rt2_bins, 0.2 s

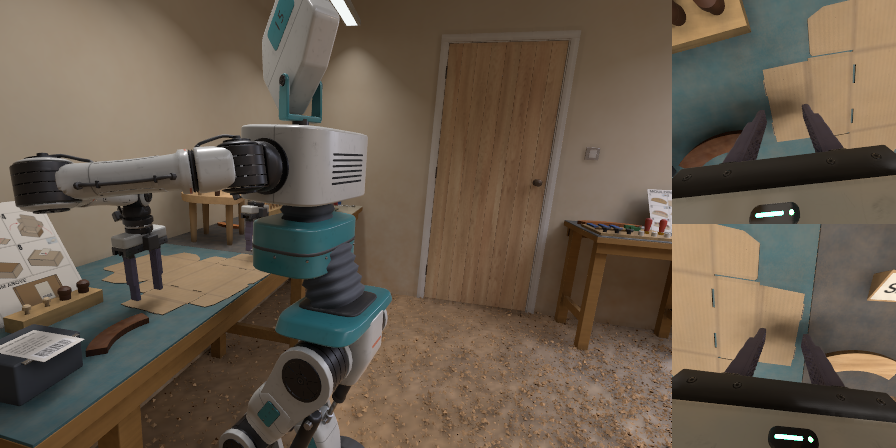R 474 -321 48, 0 7 -100, 10 -99 -7, 60. L 420 187 48, 1 -7 -100, 10 -99 7, 60. Base. Camera -419 777 434, 43 -88 -20, -89 -45 5

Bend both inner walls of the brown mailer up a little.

0 128 128 109 130 128 128 136 129 128 108 128 128 128 135 128 128 128
